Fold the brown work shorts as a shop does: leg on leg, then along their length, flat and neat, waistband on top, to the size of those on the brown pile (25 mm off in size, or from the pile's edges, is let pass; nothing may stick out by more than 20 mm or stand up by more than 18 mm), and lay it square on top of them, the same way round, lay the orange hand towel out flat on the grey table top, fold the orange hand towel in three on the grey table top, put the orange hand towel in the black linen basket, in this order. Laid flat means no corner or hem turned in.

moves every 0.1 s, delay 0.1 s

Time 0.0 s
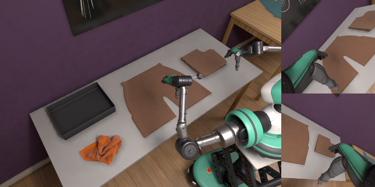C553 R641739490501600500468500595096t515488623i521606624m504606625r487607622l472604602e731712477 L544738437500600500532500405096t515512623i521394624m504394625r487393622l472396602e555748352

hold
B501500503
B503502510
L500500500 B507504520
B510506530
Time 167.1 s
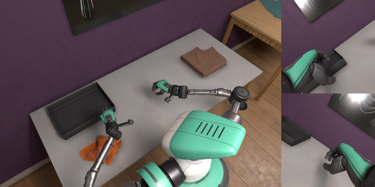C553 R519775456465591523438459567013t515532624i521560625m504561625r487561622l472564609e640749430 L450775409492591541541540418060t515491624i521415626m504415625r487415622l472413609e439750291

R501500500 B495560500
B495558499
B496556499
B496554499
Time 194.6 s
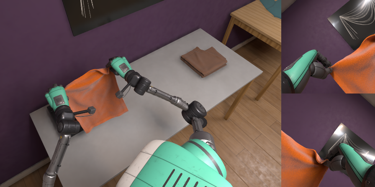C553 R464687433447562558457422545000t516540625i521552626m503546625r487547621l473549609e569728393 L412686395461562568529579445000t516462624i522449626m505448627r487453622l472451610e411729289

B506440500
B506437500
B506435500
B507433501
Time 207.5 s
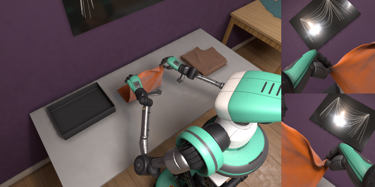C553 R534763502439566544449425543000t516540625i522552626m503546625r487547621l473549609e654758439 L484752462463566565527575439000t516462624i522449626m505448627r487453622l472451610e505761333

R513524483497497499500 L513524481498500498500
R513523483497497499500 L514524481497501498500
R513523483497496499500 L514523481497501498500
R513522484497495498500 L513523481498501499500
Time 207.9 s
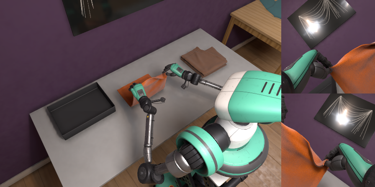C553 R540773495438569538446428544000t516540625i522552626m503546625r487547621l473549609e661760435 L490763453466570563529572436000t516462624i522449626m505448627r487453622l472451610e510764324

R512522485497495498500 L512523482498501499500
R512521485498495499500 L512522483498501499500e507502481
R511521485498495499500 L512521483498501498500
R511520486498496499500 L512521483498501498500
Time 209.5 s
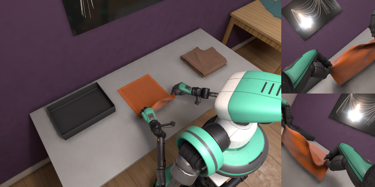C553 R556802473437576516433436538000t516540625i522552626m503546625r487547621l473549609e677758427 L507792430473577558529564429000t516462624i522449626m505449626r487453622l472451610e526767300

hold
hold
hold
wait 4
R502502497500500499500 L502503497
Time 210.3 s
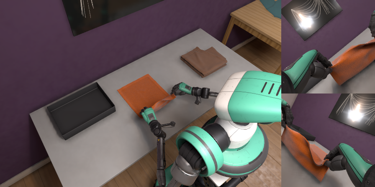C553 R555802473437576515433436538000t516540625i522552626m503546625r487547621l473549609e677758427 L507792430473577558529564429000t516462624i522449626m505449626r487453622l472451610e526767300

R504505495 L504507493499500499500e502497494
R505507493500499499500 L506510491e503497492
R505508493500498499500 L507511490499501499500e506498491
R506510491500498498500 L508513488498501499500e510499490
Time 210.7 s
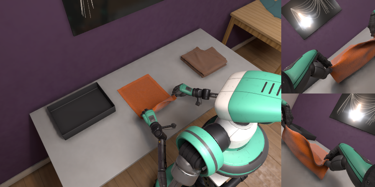C553 R557805471437577514432437537000t516540625i522552626m503546625r487547621l473549609e678758426 L509796427474578557530563428000t516462624i522449626m505449626r487453622l472451610e528766297

R507510491500498498500 L509513487e511499489
R508510490499497498500 L510513487498500499500
R508510489499497498500 L511514486
R508509488500498498500 L511514485498501499500
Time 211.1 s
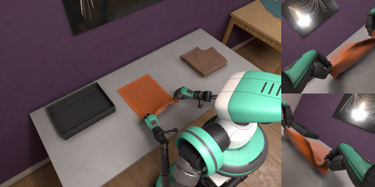C553 R560809467439578512429439535000t516540625i522552626m503546625r487547621l473549609e680757425 L512801422475580555530561426000t516462624i522449626m505449626r487453622l472451610e531766294

R509510488500498498500 L511515484
R509509488500498498500 L510514484498501499500
R509508488500498497500 L511514485498501499500
R508507488501498497500 L510513486498501499500
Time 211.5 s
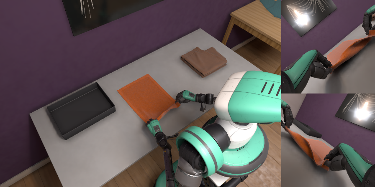C553 R564813462441580510426441533000t516540625i522552626m503546625r487547621l473549609e682757423 L517807415477581554530558424000t516462624i522449626m505449626r487453622l472451610e537765289

R508507488500498498500 L510513486498501499500
R507506489500498498500 L509512488
R507505490 L507511489499500499500
R506505491501499498500 L506511491499500499500
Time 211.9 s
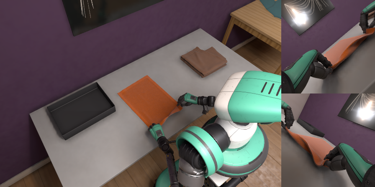C553 R567815457443582509423444531000t516540625i522552626m503546625r487547621l473549609e685756422 L521812410479582552530557423000t516461624i522449626m505449626r487453622l472451610e544763285

R505504493 L506509493
R503502496 L503505496
L501502498
hold
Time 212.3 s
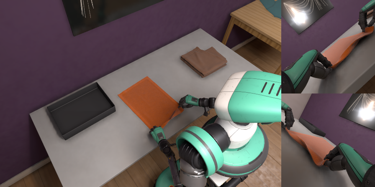C553 R569817455444583509423444530000t516540625i522552626m503546625r487547621l473549609e686755420 L523815407479583552530556423000t516461624i522449626m505449626r487453622l472451610e550763284

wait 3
R500500500
hold
hold
R499500500t505540477i497475488m502491495r500501501l499502500 L500499501t505463479i496524488m500512493r500498500l500498500
R498499500t502520490i499492496m501503498r500509501l498508501 L499499502t502481491i498507496m499501496r500492500l499493501
R498498500t499495499i499508499m500517502r500514501l498515501 L499498502t500503499i499491499m498487500r500484500l499483500
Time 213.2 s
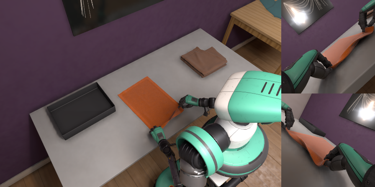C553 R569817455444583509423444530000t516541624i522553626m503547624r487550622l472551610e686756420 L523815408479583552530556423000t516461624i522448626m507448626r487450622l472449610e549763284

R498498500t499486500i499515500m500519501r500515500l500516500 L499498502t499512501i499485500m497487500r500480501l500482500
R498498501t498481501i499515499m501520501r501509499 L500498502t500516502i499485499m498486500r500488500
R498498501t499486501i500509499m501510500r500508499l501507499 L499499502i499490499m499493499r500494500l501494499
R498498501t500496500i500502499m501503500 L499498502t500504500i500497499m500497499
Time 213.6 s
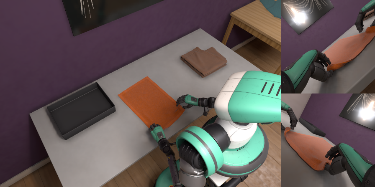C553 R568816455445583509423445530025t515527624i521568626m504567625r488564621l472567610e686755420 L523815408479583552530556423024t515473624i521433625m504433625r487433622l472432610e548763284

R498498501i500498500m500499500l501503500 L499498502i500501500
R497498501 L499498502t500499500l500499500
Rt500501500 Lm500501500
R501499501499500499500 L501499500499500499500
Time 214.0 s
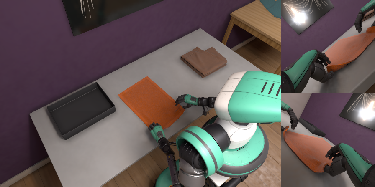C553 R567815455445583509423445530027t515526624i521567626m504568625r487568621l473570609e685755421 L522814409479583552530556423027t515474624i521433625m504432625r487432622l472430609e546763285

R505499501498500499500 L502499497498500497500
R507499502498501498500 L501499496498501497500
R508500502498501498500 L501499495497501496500
R509499502497501498500 L502500494497501496500
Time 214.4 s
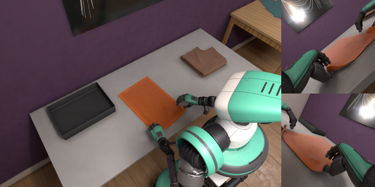C553 R569815456447584508422447533026t515526624i521567626m504568625r487568621l473570609e687753423 L523814408483585549532552421026t515474625i521433625m504433625r487432622l472430609e540762284

R510499502497500498500 L503500494497501496500
R510500502497500497500 L502499494497500496500
R509500503497500497500 L502499494497500496500
R507499503 L502500495497501496500
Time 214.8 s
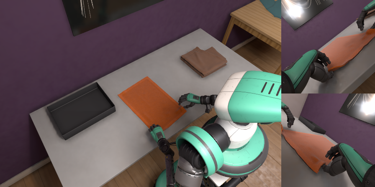C553 R573815457450586504420452535026t515526624i521567626m504568625r487568621l473570609e689748426 L524814405488588545534547418026t515474625i521433625m504433625r487432622l472430609e534759282

R506499502498500499500 L502500496498501497500
hold
hold
hold
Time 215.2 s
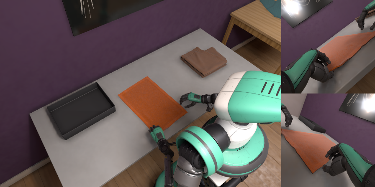C553 R575815457450587503419453536026t515526624i521567626m504568625r487568621l473570609e690746427 L525814404491589544535544417026t515474625i521433625m504433625r487432622l472430609e532757281

hold
R500498499500502498500 L500499500498499499500
R500496498500503496500 L500499501496499499500e486498505
R500495497499504495500 L500499501495498498500
R500494497498505495500 L500499501494498497500
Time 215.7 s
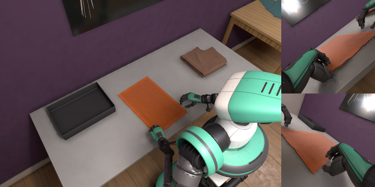C553 R575814457454588504419456538026t515526624i521567626m504568625r487568621l473570609e690746427 L525814404491591541536541416026t515474625i521433625m504433625r487432622l472430609e529757282

R500493495498506494500e501494505 L501500501493498497500
R500493494499506493500 L501500501492498498500
R500493494499506493500 L501500501492497497500
R500494493498506493500 L501499501492497497500
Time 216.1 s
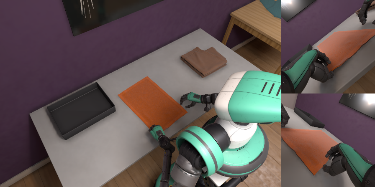C553 R575812455462592506419464546026t515526624i521567626m504568625r487568621l473570609e691744429 L525814404494595531541531414026t515474625i521433625m504433625r487432622l472430609e524757286

R500494493498507493500 L502500501492497497500
R500495492498508493500 L502502500491497497500
R500495492497508494500 L502504500492497496500
R500496491497507495500 L503505499492497497500
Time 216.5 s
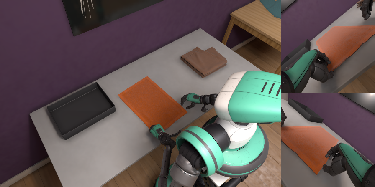C553 R576809452472596506421473556026t515526624i521567626m504568625r487568621l473570609e690744429 L526815404497598519546518413026t515474625i521433625m504433625r487432622l472430609e522759290

R499496491498506495500 L503506498493498498500
R499497491498506495500 L504506497495498498500
R500497492498505496500 L505507494e500500500
R500497493499504497500 L506507492
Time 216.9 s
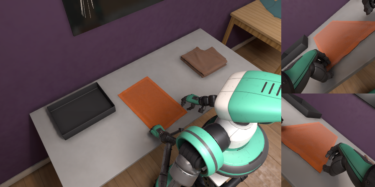C553 R576808449479598505426481564026t515526624i521567626m504568625r487568621l473570609e688748428 L527818402500599511549509414026t515474625i521433625m504433625r487432622l472430609e522761293

R500498496500503498500
L502503497
R500500500 L500502499499500500500m500500501
L500502499t500504501
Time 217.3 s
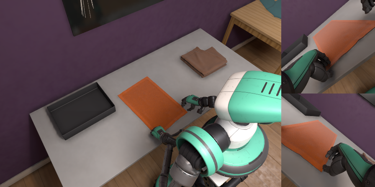C553 R576807447481598505427482566026t515526624i521567626m504568625r487568621l473570609e687749427 L528818401500599511549509414023t515470624i521433625m504432625r487432622l472430609e522761292

Lt499505501
Lt499505501
Lt499506501
hold
Lt499506501
hold
L500502499t499506501
L500498499
L500492499
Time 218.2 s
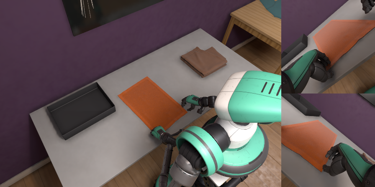C553 R576807447481598506427482566026t515526624i521567626m504568625r487568621l473570609e687749427 L528818401500599510549509414026t515474624i521433625m504432626r487432622l472430609e522761292

L500486500501500500500t500502500m500500499
L499482501502500500500t501497499
L498482502502500500500
L498483504503500501500
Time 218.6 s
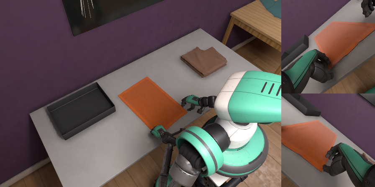C553 R576807447481598506427482566026t515526624i521567626m504568625r487568621l473570609e687749427 L528813401500599511550510414029t515477625i521433625m504433625r487432622l472430609e521760291

L497485506503500501500t500498500
L497488506503500501500
L498492504
hold
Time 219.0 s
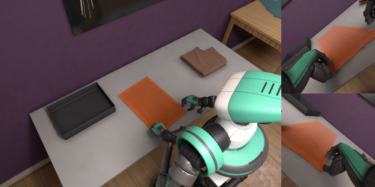C553 R576807448481598506427482566026t515526624i521567626m504568625r487568621l473570609e687749427 L527807403499599516549514414026t515474624i521433625m504432625r487432622l472430609e520759291

hold
L500500500
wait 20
R500503500499501499500t500497500i500503500m500503500r500503500l500503500 L500503501499499500500t500503500i500497500m500497500r500497500l500497500
R499506499499502497500 L500506502498497500500
R499509499499503496500 L499509503497496499500
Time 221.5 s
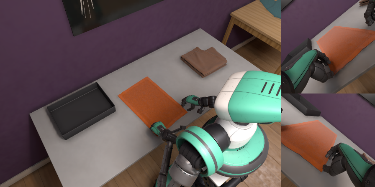C553 R576808447482598505427483567027t515526624i521568626m504568625r487569621l473571609e687750427 L527807403499599515550514414027t515474624i521432625m504432625r487431622l472429609e520760292

R499510499499503496500 L499510503497495499500
R500511499498504495500 L499511503497495500500
R500511499498504495500 L499511503497495500500
R500509499499503496500 L499510503497495500500
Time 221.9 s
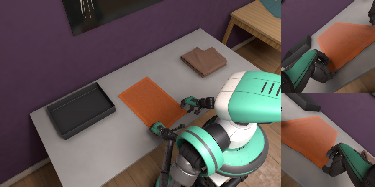C553 R576812447488599504430489570032t515523624i521570626m504571625r487571621l473573609e684753426 L527811404499599511555510417032t515476624i521430625m504429625r487429622l472427609e523763295

R499507499499502497500 L500507502498496500500
L500504502499498500500
R500501499500501499500
L500500500
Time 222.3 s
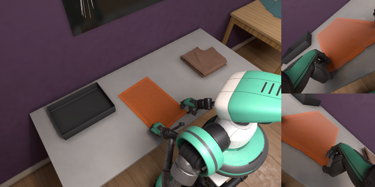C553 R576815447493600503432493573032t515523624i521570626m504571625r487571621l473573609e681756425 L526814405498600508560507420032t515476624i521430625m504429625r487429622l472427609e526766297

hold
R500500500
hold
R500501500 L500501500
R500502500 L500502499
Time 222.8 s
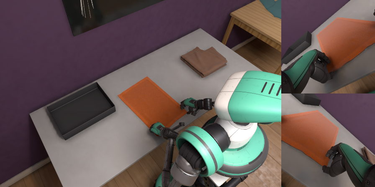C553 R576815446493600503432493573032t515523624i521570626m504571625r487571621l473573609e681756425 L526815405498600508560507420032t515476624i521430625m504429625r487429622l472427609e526766297

R501504500 L500504499
R501505500 L499505498
R501506500 L500506498
R500506499 L500506498
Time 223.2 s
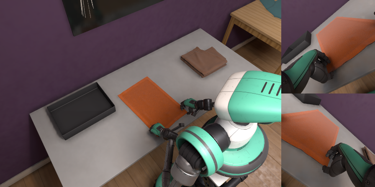C553 R576817446493600503432493573032t515523624i521570626m504571625r487571621l473573609e681757424 L526816405498600508560507420032t515476624i521430625m504429625r487429622l472427609e527766297

R500506499 L500506498
R500505500 L500505499
L500503499
R500501500
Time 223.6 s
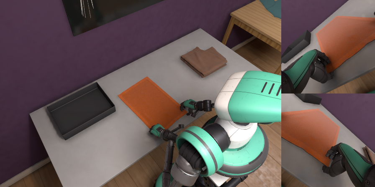C553 R576819446493600503432493573032t515523624i521570626m504571625r487571621l473573609e681757424 L526818404498600508560507420031t515476624i521430625m504429625r487429622l472427609e527766296

hold
Lt500501500
Lm500500501
R500501500
R500503500 Lm500501501
hold
Lt500501501
R500503501
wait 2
R500503501t500505500i500494500m500495500r500496500l500496500 L499503501t500495500i500504500m500506499r500506500l500505500
R499503502 L498503502
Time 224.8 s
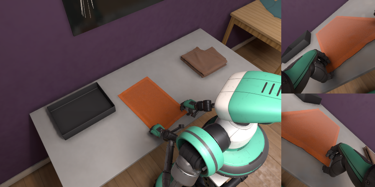C553 R576819446493600503432493573032t515523624i521570626m504571625r487571621l473573609e681757424 L526818404498600508560508420031t515476625i521430625m504430626r487429622l472427609e527766296

R497502504i500494500m500495500r500496500l500496500 L497503503t500494499i500504500m500506499r500506500l500505500
R497502504t500505500i500494500m500495500r500496500l500495500 L497503503t500493499i500504500m500505500r500506499l500505500
R497502504t500504500i500494500m500496500r500496500l500495500 L497502504i500504500m500505500r500506500l500505500
R497502503t500504500i500494500m500496500r500496500l500495500 L497502503t500496500i500504500m500504500r500506500l500505500e497500504
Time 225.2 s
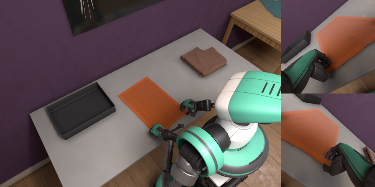C553 R575819447493600503432493573019t515528624i521562626m504563625r487565621l472567610e680758424 L526818405499600508560507420019t515471624i521436625m504437625r487438622l472434609e527766298

R497502503t500504500i500494500m500496501r500496500l500494500 L497502503t500497500i500504500m500504500r500505500l500505500
R498502503t500504500i500494500m500497501r500496500l500494500 L497502503t500497500i500503500m500504500r500506500l500505500
R498502503t500505500i500494500m500496501r500496500l500494500 L498502503t500496500i500503500r500506500l500505500
R497502503t500505500i500493499m500496500r500495500l500494500 L498502503t500496500i500503501m500504501r500506500l500505500
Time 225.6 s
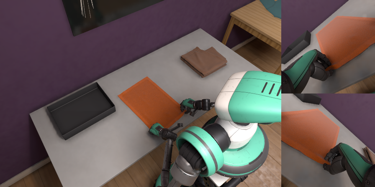C553 R575819448493600503432493573011t515531625i521556626m504558625r487561621l472561610e679758424 L525818406498600508560507420011t515468624i521441625m504443625r487444622l472440609e526766299

R497503503t500506500i500493499m500496501r500495500l500494500 L497502503t500495500i500503501r500506500l500505500
R498503502t500507499m500496500r500495500l500494500 L497502503t500495500i500504501m500503501r500505500l500505500
R499503501t499503499i500496499m500495500r500495500l500494500 L498502502t500494500i500505500m500504501l500505500
Ri500499500m500495500r500495500 Lt500493499i500506499m500504500l500505500
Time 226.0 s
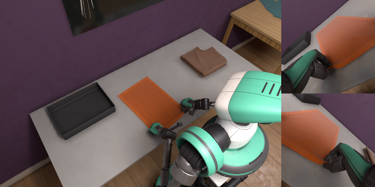C553 R573819449493600503432493573003t516533626i521550625m504553626r487555621l472553610e678759425 L524818407498600508560508420003t515465625i521445626m504447625r487451622l472446609e525766299

Rt499505499i500498500m500497500r500495500 Lt500496499i500506499m500505500
Rt501521493i498490496m500497497r500495500 Lt501486496i500506498m500503499
Rt504537484i497482492m500493495 Lt503469488i499514494m500507496
Rt506546474i497475487m501489493 Lt505455476i498522489m501511493
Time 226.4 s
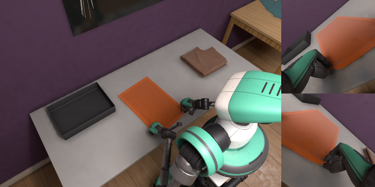C553 R573819449493600503432493573000t515534625i521549625m504551625r487548622l472549610e678759425 L524818408498600508560508420001t515465626i521449626m504450626r487453622l472451609e525766300

Lt506452472i497525487m501512493
Rt506544474i496475486
hold
Rm499488493
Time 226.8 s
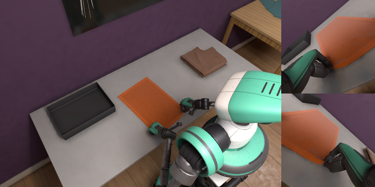C553 R573819449493600503432493573000t516537624i522549625m506551625r487547622l472549610e678759425 L523818408498600508560508420000t516462625i522448626m506450625r487453622l472451609e525766300

R500502500 L501502500m499513493
R500498500501499500500 L500498500500499501500
R500493500502499501500 L500492500501499502500
R500488501502499502500 L499487501503499502500t506454472i496527486
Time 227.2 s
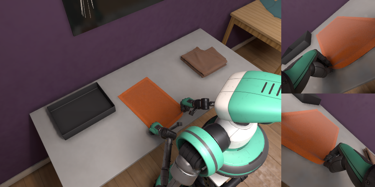C553 R573818450492600504431491572000t516537624i522550626m504550625r487547622l472549610e678758425 L523817408497600509560509421000t516461625i522448626m502452624r487453622l472451609e526767299

R499485501503499503500 L499485502503499502500
R498484501503499503500e504494505 L498484502503499502500
R498483502503499503500 L497483503503499503500
R496482505 L495482505t506454472
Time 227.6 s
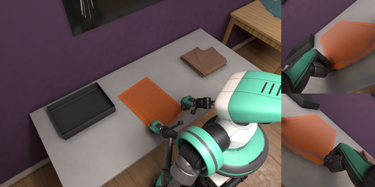C553 R573812450489599508431486571000t516537624i522550626m504550625r487547622l472549610e680757426 L523811409494599513561514422000t516461625i522447626m502453624r487453622l472451609e526766299

R494481506502500502500 L494482507502500502500
R492481509502500502500 L493481509502500502500m503511494
R491481510503500502500 L491481510502500502500
R490482511 L490482511
